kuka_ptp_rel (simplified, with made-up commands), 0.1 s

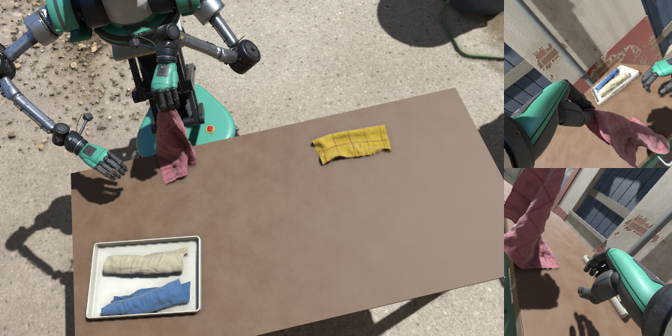R joints 74 70 -86 107 136 -10 -62, 551 -154 899, 37 41 -84, 56 62 55, 32, tips 15 24 124, 21 71 125, 4 70 125, -13 71 121, -28 73 109. L joints 58 29 -33 135 29 -98 39, 480 63 1095, 38 -12 -92, -88 27 -40, 0, tips 15 -38 126, 20 -52 126, 4 -51 126, -13 -46 122, -27 -49 109. Torso joints 229. Base. Camera 1243 257 2154, -42 2 -91, 21 98 -7

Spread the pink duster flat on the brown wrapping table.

R: GRIP(32.3)
L: PTP_REL {A1 -0.02, A2 -0.01, A3 -0.06, A4 -0.24, A5 -0.06, A6 0.23, A7 -0.09}
